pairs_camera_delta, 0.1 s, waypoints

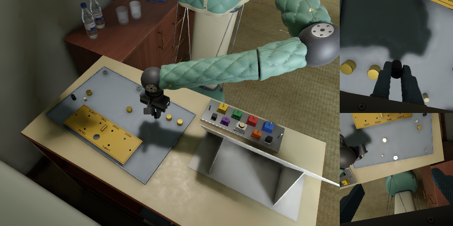R -224 -374 623, -1 57 82, -85 -43 30, 110. L -59 4 929, -1 58 82, -88 -39 26, 17. Camera 1660, 1 -58 -82

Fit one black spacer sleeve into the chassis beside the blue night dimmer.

R: position x=+0 y=+0 z=+0 rotation rx=-0.1 ry=-0.1 rz=+0.0 | L: position x=+3 y=-9 z=-11 rotation rx=+0.0 ry=+0.0 rz=+0.1 grip=-17
